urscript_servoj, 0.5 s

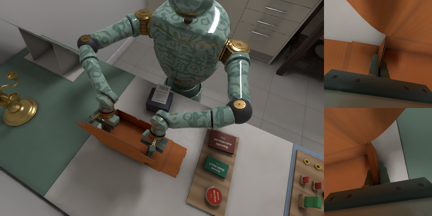R joints 108 32 -101 90 89 -78 86, 674 -156 27, 47 0 -89, 2 -100 1, 10. L joints 112 22 -109 91 81 -73 101, 668 86 20, 55 -2 -84, -1 -100 2, 2. Torso joints 181. Base. Camera 792 211 803, -42 -21 -88, -47 88 1
servoj([1.8935, 0.5514, -1.7705, 1.5649, 1.5480, -1.3617, 1.4991]) # right
rq_move(231) # right
servoj([1.9478, 0.3844, -1.9013, 1.5824, 1.4169, -1.2816, 1.7594]) # left
rq_move(250) # left
set_torso([0.181])
set_base([0.000, 0.000, 0.0000])

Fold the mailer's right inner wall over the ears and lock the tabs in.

servoj([1.8630, 0.5420, -1.8019, 1.5541, 1.4773, -1.2870, 1.5099]) # right
rq_move(235) # right
servoj([1.9445, 0.3716, -1.9075, 1.5571, 1.4382, -1.2936, 1.7474]) # left
rq_move(255) # left
set_torso([0.179])
set_base([0.000, 0.000, -0.0006])
